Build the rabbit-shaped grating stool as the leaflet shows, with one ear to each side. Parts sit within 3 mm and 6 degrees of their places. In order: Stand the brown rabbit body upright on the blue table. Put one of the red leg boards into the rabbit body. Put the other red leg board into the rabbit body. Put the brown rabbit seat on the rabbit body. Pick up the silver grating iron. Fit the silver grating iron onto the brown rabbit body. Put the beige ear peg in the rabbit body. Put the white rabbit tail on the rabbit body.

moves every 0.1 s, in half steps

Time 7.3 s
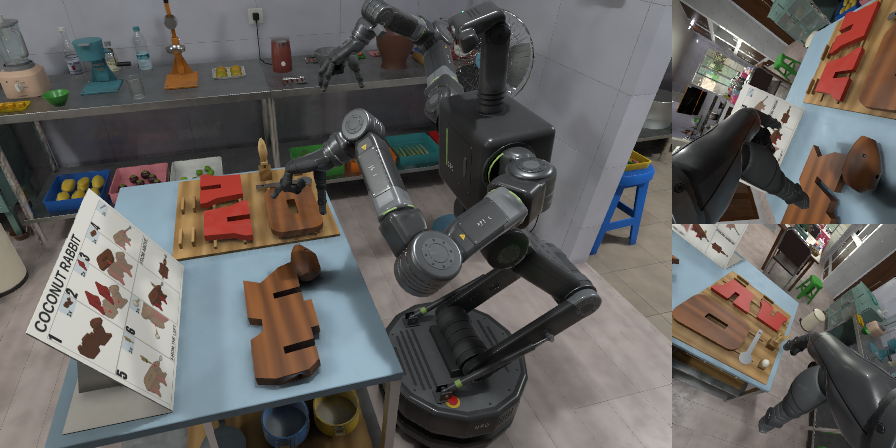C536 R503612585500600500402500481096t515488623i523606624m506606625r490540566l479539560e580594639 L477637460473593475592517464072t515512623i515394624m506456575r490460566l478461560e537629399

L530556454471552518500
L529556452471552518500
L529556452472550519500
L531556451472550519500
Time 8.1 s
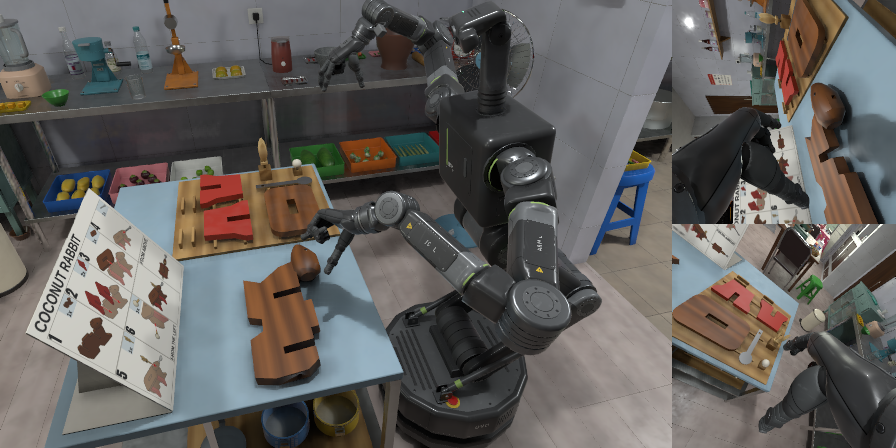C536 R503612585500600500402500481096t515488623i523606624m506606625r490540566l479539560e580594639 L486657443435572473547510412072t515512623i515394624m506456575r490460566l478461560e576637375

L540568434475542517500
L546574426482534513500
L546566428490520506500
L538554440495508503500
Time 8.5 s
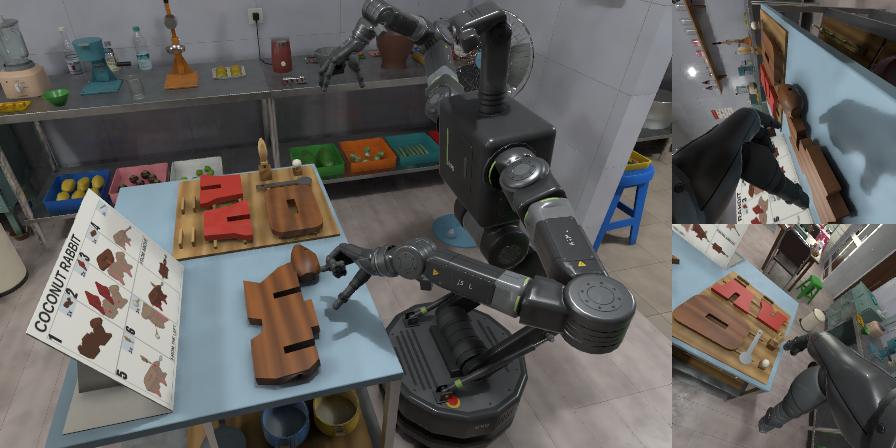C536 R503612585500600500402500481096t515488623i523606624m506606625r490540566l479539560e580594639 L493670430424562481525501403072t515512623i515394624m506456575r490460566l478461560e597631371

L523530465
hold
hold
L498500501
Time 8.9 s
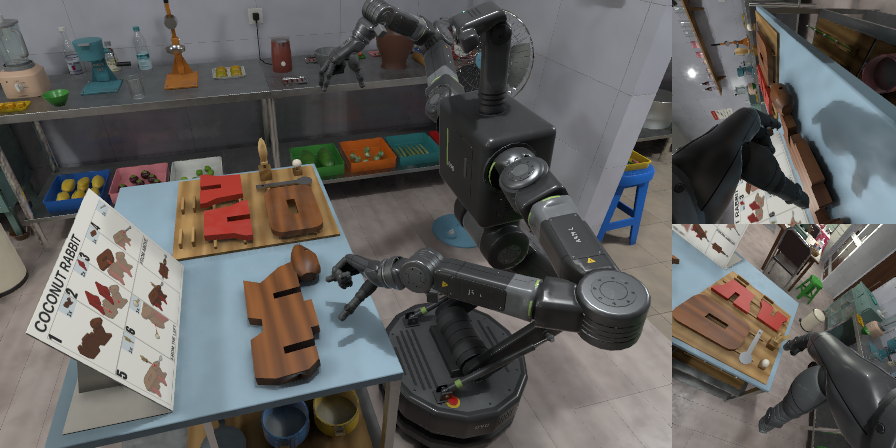C536 R503612585500600500402500482096t515488623i523606624m506606625r490540566l479539560e580594639 L496674426424562481524500403072t515512623i515394624m506456575r490460566l478461560e602628371

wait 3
R498500501
R495502503497502499500
R491506508495504499500
R484510512493504500500e487528510
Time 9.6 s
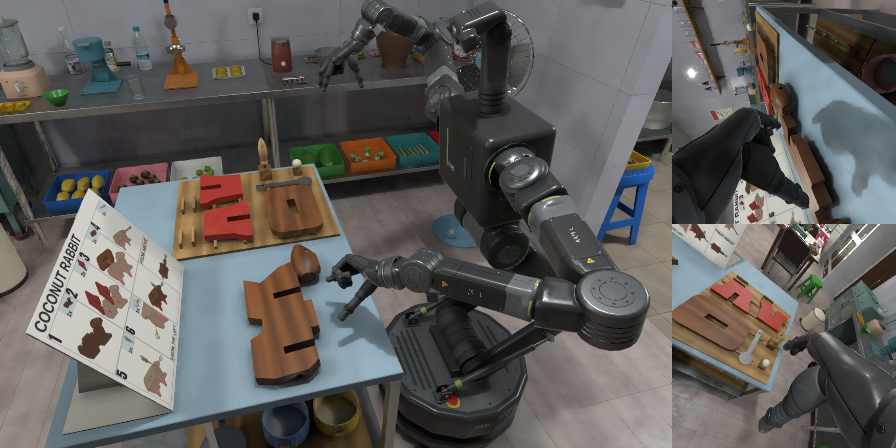C536 R503612585500600499402500482096t515488623i523606624m506606625r490540566l479539560e580595640 L496674426424562481524500403072t515512623i515394624m506456575r490460566l478461560e602629371

R479514515490506499500e479540512
R473522516487506498500e473548514
R467526515486508497500e468550512
R461532512484508496500e460556510
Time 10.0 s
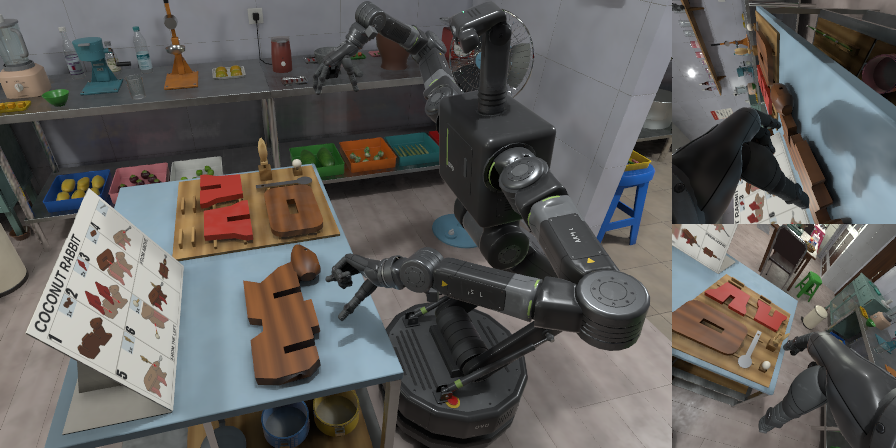C536 R498616588501600490401500487096t515488623i523606624m506606625r490540566l479539560e575603642 L496674426424562481524500403072t515512623i515394624m506456575r490460566l478461560e602628371

R455538506485508495500e449562508
R449544496485506495500e438566502
R442548486486506492500e426568498
R437552473488504491500e418566488
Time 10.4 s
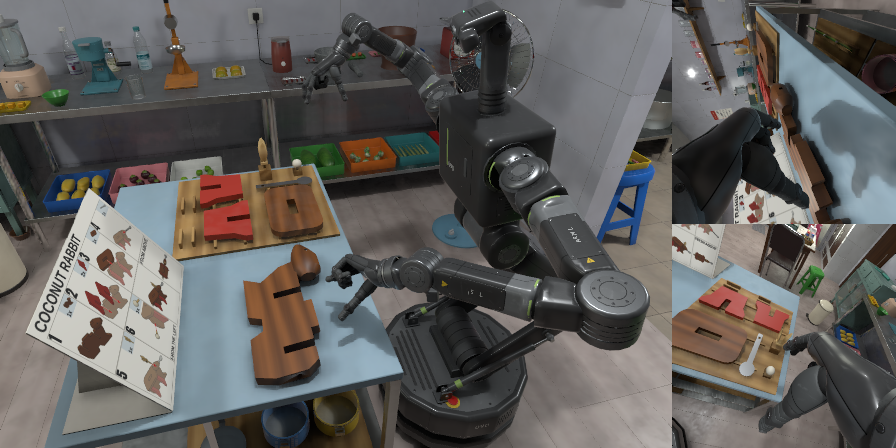C536 R490623588503598481400502491096t515488623i523606624m506606625r490540566l479539560e564616643 L496674426424562481524500403072t515512623i515394624m506456575r490460566l478461560e602629371

R433552459492502491500e409560480
R432552441495500491500e402552468
R430546423500498493500e392540456
R431540408506496494500e387526444
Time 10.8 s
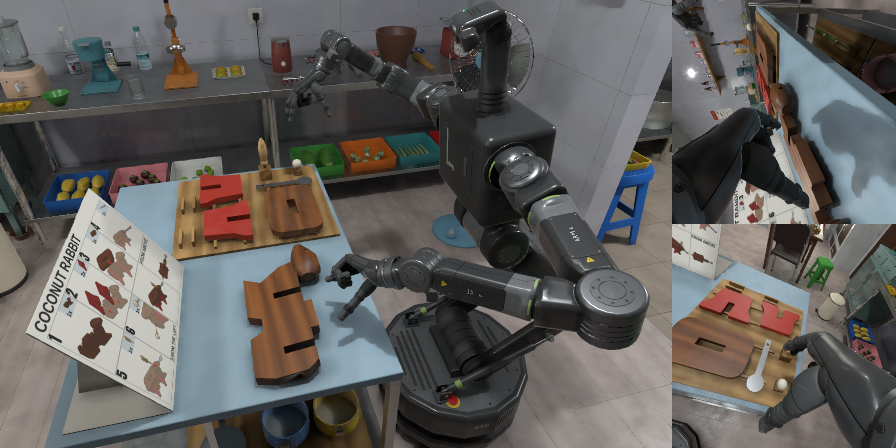C536 R476634578510596475401508491096t515488623i523606624m506606625r490540566l479539560e545626637 L496674426424562481524500403072t515512623i515394624m506456575r490460566l478461560e602628371

R433532396511494496500e385510434
R438524386518494499500e384494420
R443516378523496503500e390478410
R450510374526500505500e400462404
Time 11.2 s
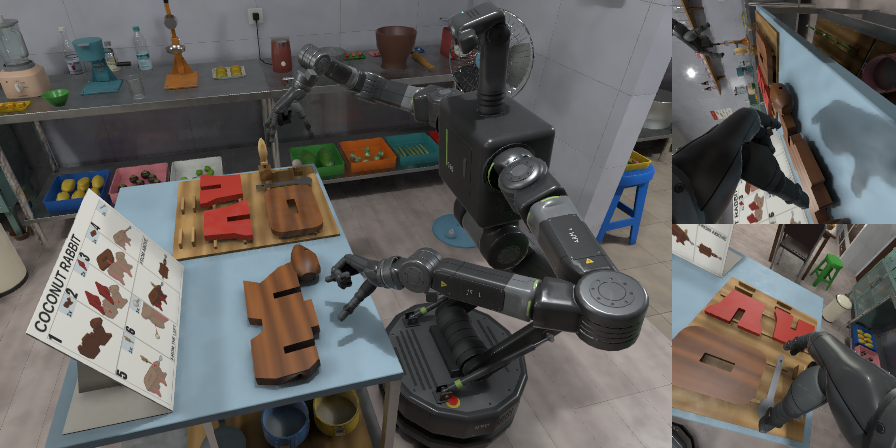C536 R463640557513598486401512489096t515488623i523606624m506606625r490540566l479539560e523626623 L496674426424562481524500403072t515512623i515394624m506456575r490460566l478461560e602629371

R456502377528504509500e409446396
R460498384530512510500e422438393
R461494397523528512500e438426393
R460492419509546511500e459426408
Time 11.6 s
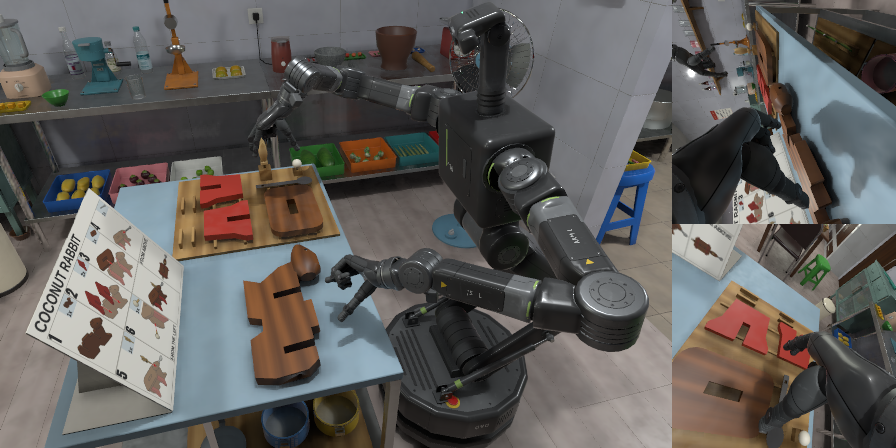C536 R454641535508600504400509499096t515488623i523606624m506606625r490540566l479539560e507614602 L496674426424562481524500403072t515512623i515394624m506456575r490460566l478461560e602629371

R460492445494560513500e477430427
R460494468485566514500e489440443
R460492484480566517500e494450455
R461490493481562519500e498456462
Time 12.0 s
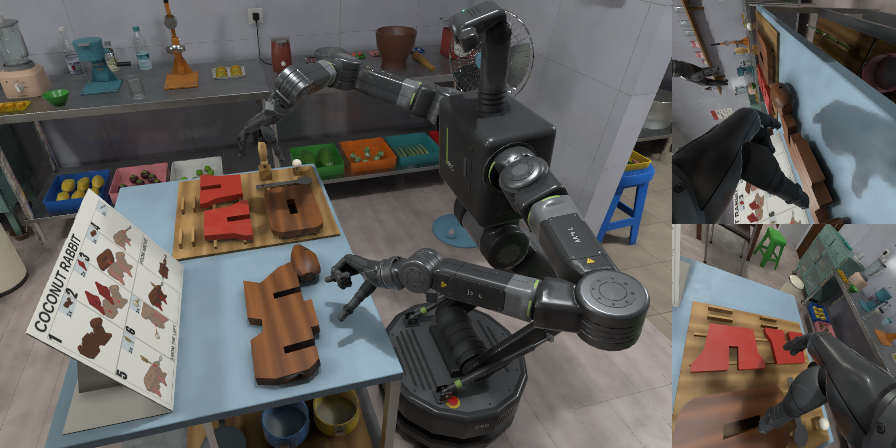C536 R445639527500600495408501539096t515488623i523606624m506606625r490540566l479539560e504602590 L496674425424562481524500403072t515512623i515394624m506456575r490460566l478461560e602628371

R461488500482560520500e500464465
R460476503481556523500e503454463
R464478510482552525500e505460469
R468474512484548524500e506464471
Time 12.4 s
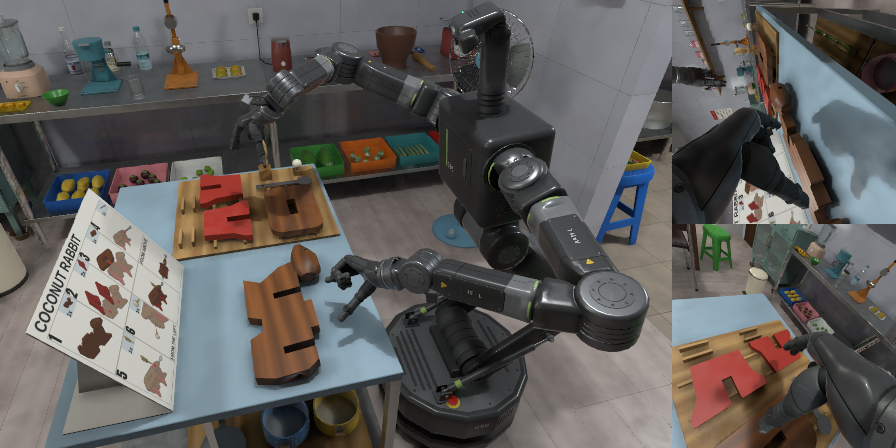C536 R437637526482598487429496570096t515488623i523606624m506606625r490540566l479539560e504594584 L496674425424562481524500403072t515512623i515394624m506456575r490460566l478461560e602629371

R469470514486544523500e506468471
R473474514487538522500e506472475
R476474514489532521500e504480479
R482476513491526520500e504482484
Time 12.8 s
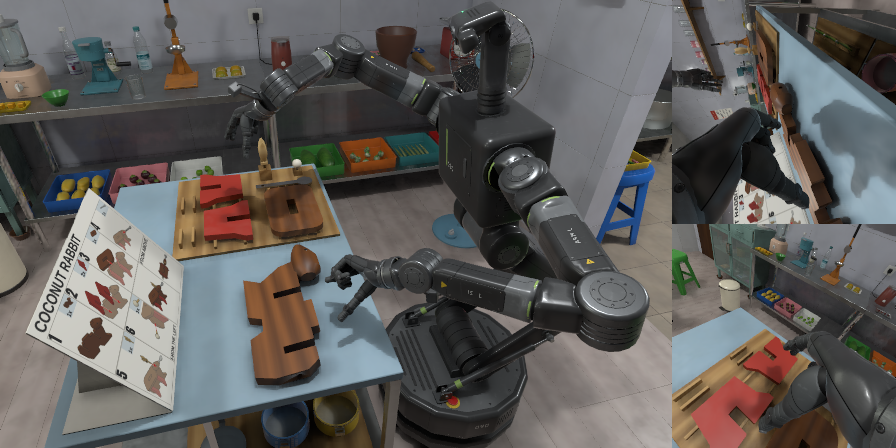C536 R430631529464592486451494587096t515488623i523606624m506606625r490540566l479539560e505589579 L496674425424562481524500403072t515512623i515394624m506456575r490460566l478461560e602628371

R487482513492520514500e504486488
R490484511495514510500e504488491
R495488508497508507500e501494495
Re501498497
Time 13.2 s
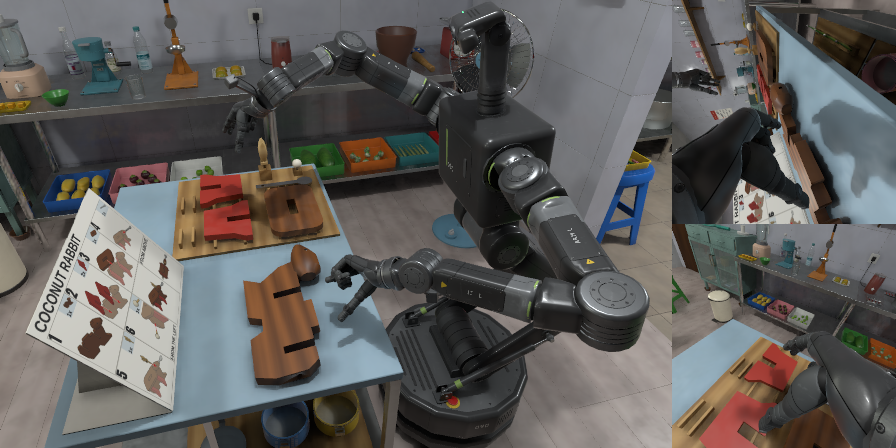C536 R428628530456589487460494592096t515488623i523606624m506606625r490540566l479539560e506586577 L496674426424562481524500403072t515512623i515394624m506456575r490460566l478461560e602628371

hold
hold
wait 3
R502496503
R503496505
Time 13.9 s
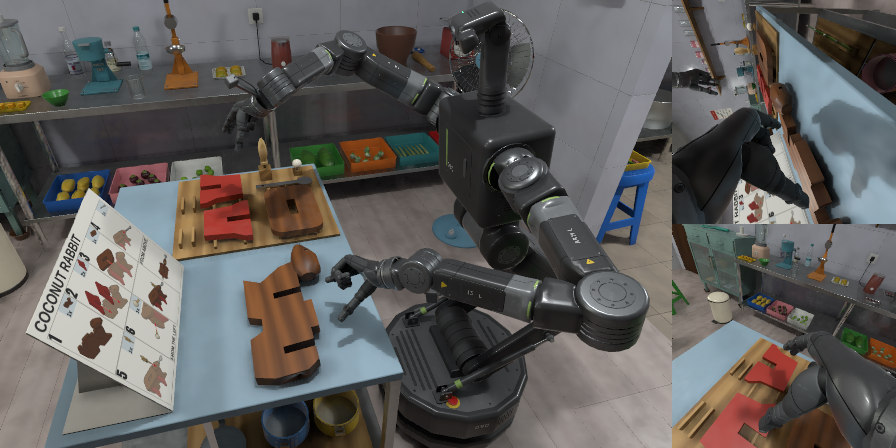C536 R428628530455589487461494592096t515488623i523606624m506606625r490540566l479539560e506586577 L496674426424562481524500403072t515512623i515394624m506456575r490460566l478461560e602628371

hold
hold
hold
R495522496501502495500t500504501i500493501m500496500 L485516498
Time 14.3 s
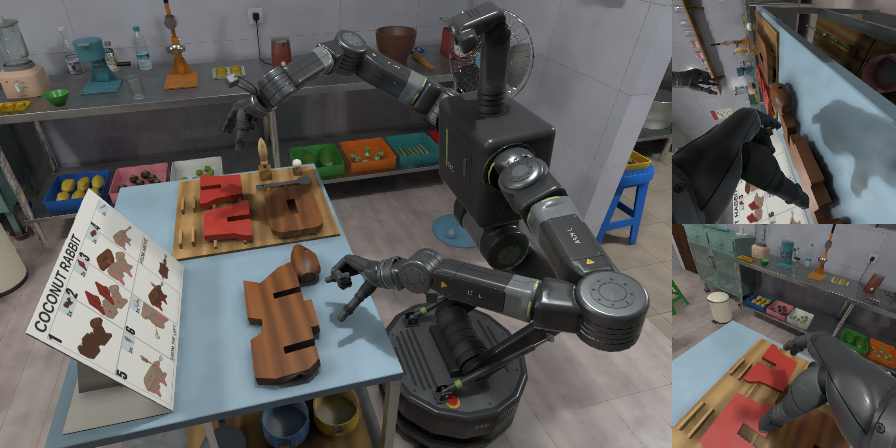C536 R428628531455589487461494592096t515488623i523605624m506606625r490540566l479539560e506586578 L496674425424562481524500403072t515512623i515394624m506456575r490460566l478461560e602628371

R487548489503502486500t500510501i500487501m500490500 L466532495
R475578482506500475500t500511501i501486501m500488500 L455544492
R470588481506500471500t500513500i501490500m500488500 L453540491
R470596478508500470500t500505500i500496500m500495500e476556426 L457534491
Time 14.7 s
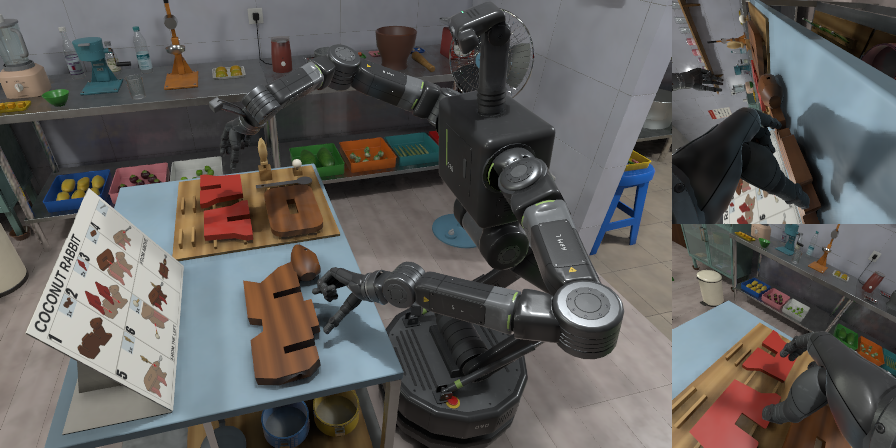C536 R424641528468594490461497592077t515500624i524590626m506594625r490540566l479539560e502594569 L489682424424562481524500403072t515512623i515394624m506456575r490460566l478461560e595634372

R473596479507500473500t500505500i500498500m500495500e478562417 L465528493e465514504
R477598481506500475500t500504500i500499500m500498500e484568419 L479516496e478504502
R483596487505500481500t500512500i500495500m500495500r500500498l500500498 Le489500502
R490586495503500489500t500502500i500499500m500499500r500500499l500500499
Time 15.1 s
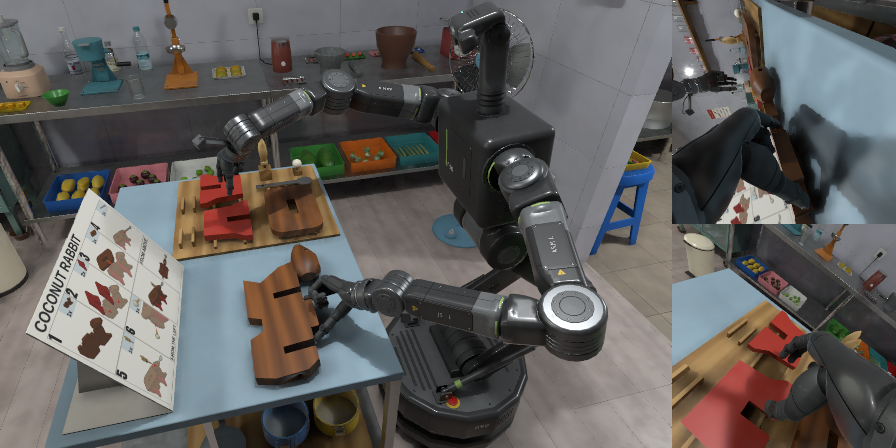C536 R420660524485599494461500592066t515508624i524587626m506589625r490540566l479539559e498606555 L483686423424562481524500403072t515512623i515394624m506456575r490460566l478461560e591636372

R497566499t500498500m500499500l500500501
R501536502500500500500i500502500r500500501l500500501
hold
R501500502
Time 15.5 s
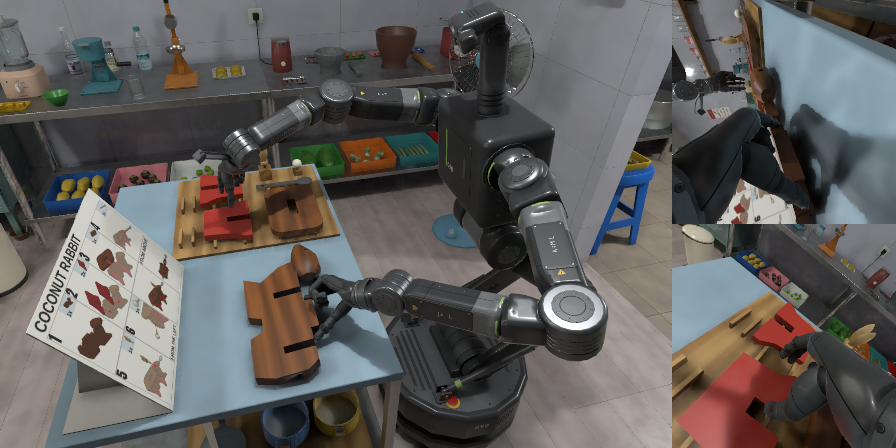C536 R419670523487599494460500592067t515506624i524587626m506588625r490540566l478539560e497612552 L484685423424562481524500403072t515512623i515394624m506456575r490460566l478461560e591636372

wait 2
L501498502
Lt500497501i500502501
Lt500495501i500504501
L501496502i500505501
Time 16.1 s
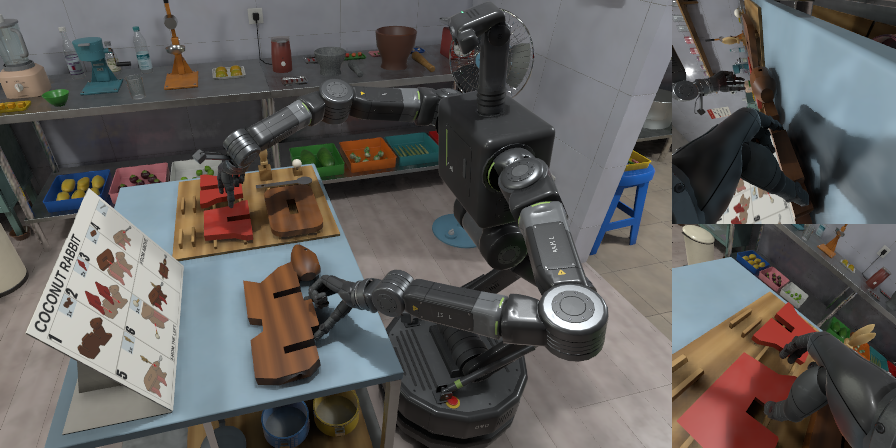C536 R419670523487599494460500592067t515506624i524587626m506588625r490540566l478539560e497612552 L483686423424562481524500403066t515509624i516399625m506456575r490460566l478461560e591636372

Lt500495501i500505501
Lt499494500
Lt499494500i499495498
Lt499495500
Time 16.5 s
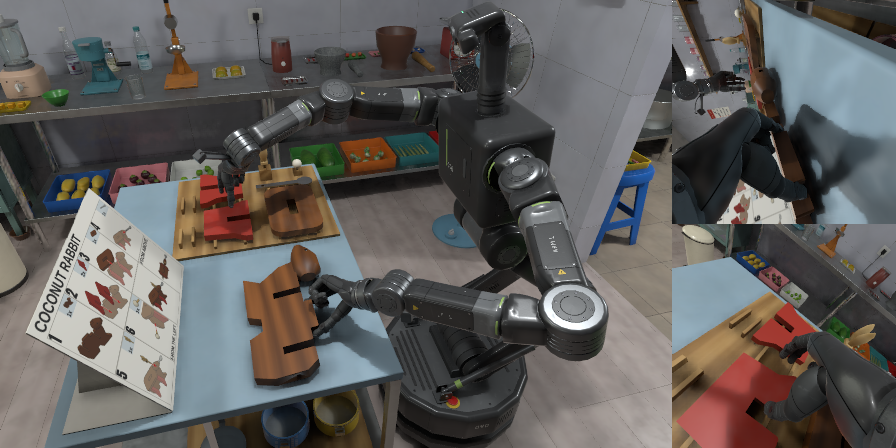C536 R419670524487599494460500592067t515506624i524587626m506588625r490540566l478539560e497612552 L484685423424562481524500403058t515503624i515404626m506456575r490460566l478461560e591636372

Lt500494500
Lt500494500
Lt500494500i500496499
Lt500491501i500505501m500500499r500500499l500500499
Lt501473500i501524503m500500497r500500497l501500497
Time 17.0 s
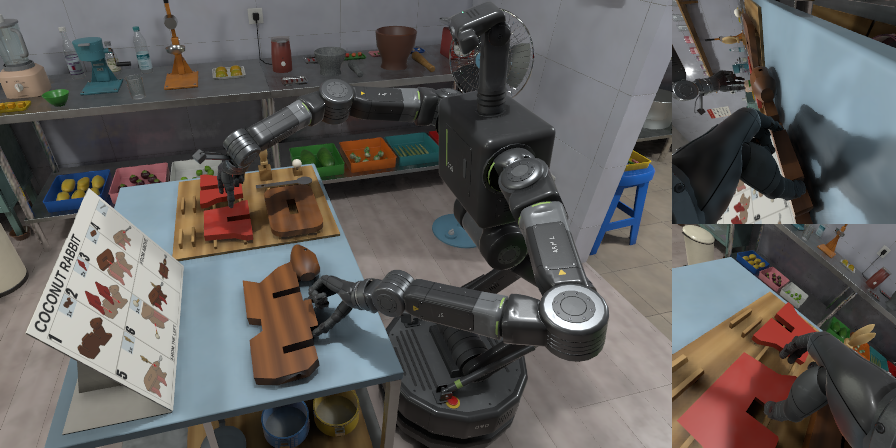C536 R419670523487599494460500592067t515506624i524587626m506588625r490540566l478539560e497612552 L483685422424562481524500403052t515497624i515404626m506456574r490460566l478461560e591636372

Lt502457494i502543500
Lt503454491i503545497m500500497r500500497l501499497
Lt503452490i503545496m500500497r500500497l501500497
Li503544496m500500497r500500497l501500498
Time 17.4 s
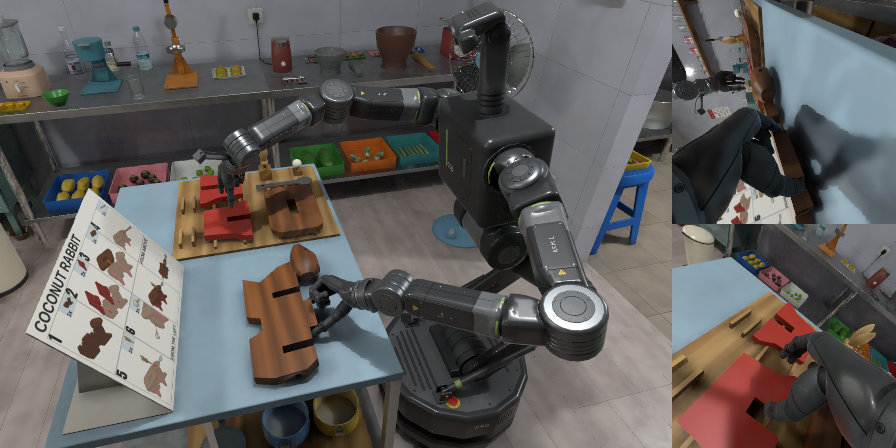C536 R419670523487599494460500592067t515506624i524587626m506588625r490540566l478539560e497612552 L483685422424562481524500403049t516496625i515407627m506456571r490460562l479460556e591636372

L502496503m500500497r500500497l500500498
L505490504501502497500m500500497r500500497l500500498
L511484507502502492500
L528478511503502489500i502543496m500500497r500499497l500499498
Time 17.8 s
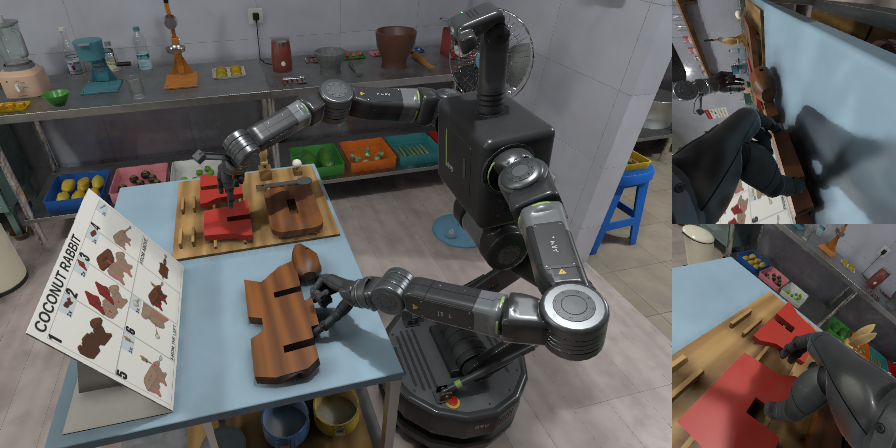C536 R419670523487599494460500592067t515506624i524587626m506588625r490540566l478539560e497612552 L485685423426565482524500403049t516496625i516408627m506456567r491460559l479461553e591635372

L541474517504502488500
L545476517503502489500m500500497
L540474516502502492500m500499498r499499499l500499499
L522468510500502500500
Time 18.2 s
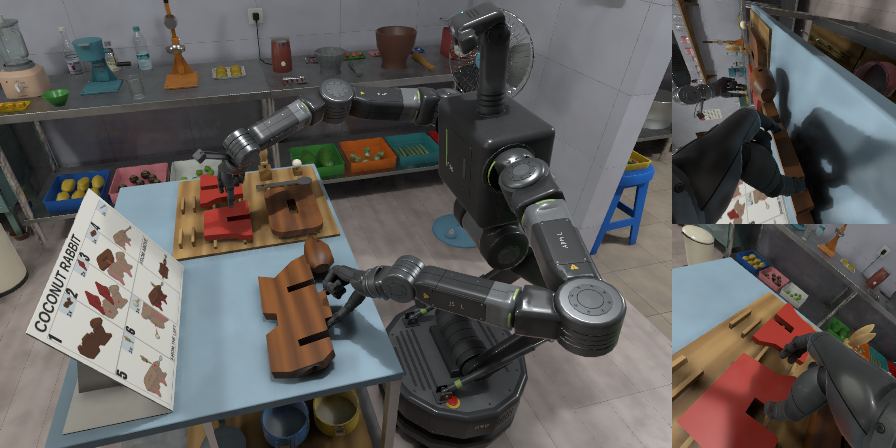C536 R419670524487599494460500592067t515506624i524587626m506588625r490540566l478539560e497612552 L492681425430570483523499403049t516496625i516408627m506456564r490459557l479459552e595632371

L506464506500500507500
L494462501500500512500m500500499r500498499l500499499
L489464502498500513500
L486464499498502515500
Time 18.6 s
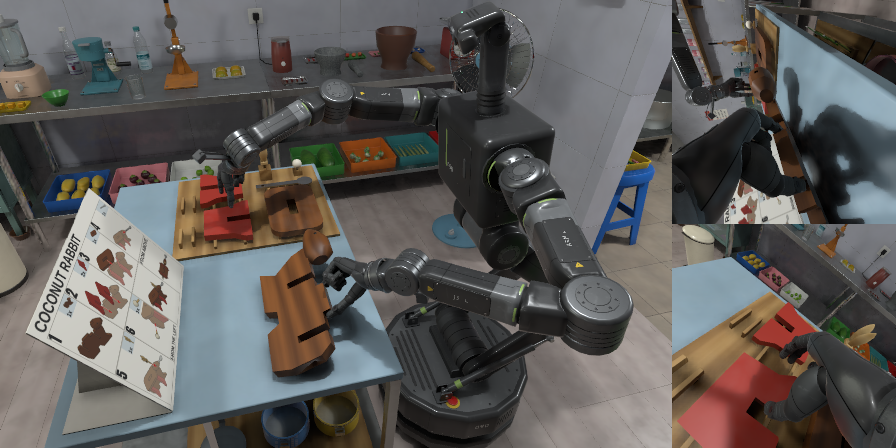C536 R419670523487599494460500592067t515506624i524587626m506588625r490540566l478539560e497612552 L491675425426565482523500403049t517496625i516408627m506455562r490457556l478458551e597630371

L484464500498502515500
L483464499498500515500
L480464498
L474464495501500495500
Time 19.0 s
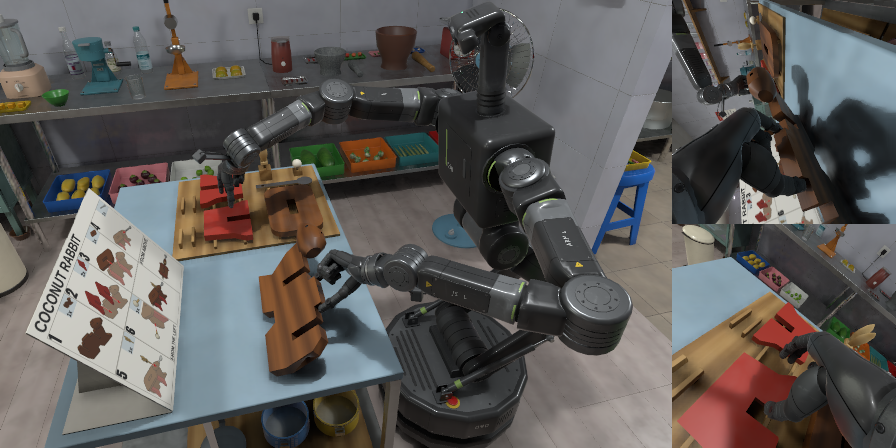C536 R419670523487599494460500592067t515506624i524587626m506588625r490540566l478539560e497612552 L487669424421559482523500403049t517496625i516408627m506455562r490457556l478458551e596630371

L467460492505500478500
L461458493510500466500
L458458492511500461500
L455462492510500459500
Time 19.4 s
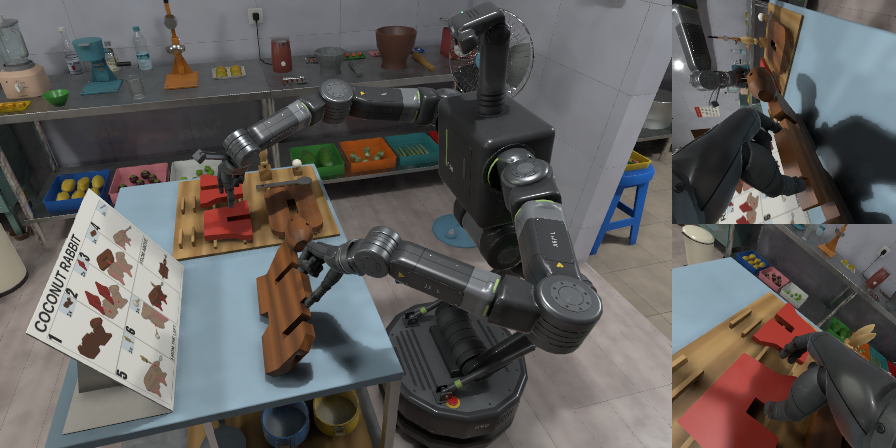C536 R419670523487599494460500592067t515506624i524587626m506588625r490540566l478539560e497612552 L480663422434574485523501403049t517496625i516407627m506455562r490457556l478458551e585631372

L453464491509500460500
L453468491509500460500
L450472490510500459500e402484535
L449476489510498459500e402480543
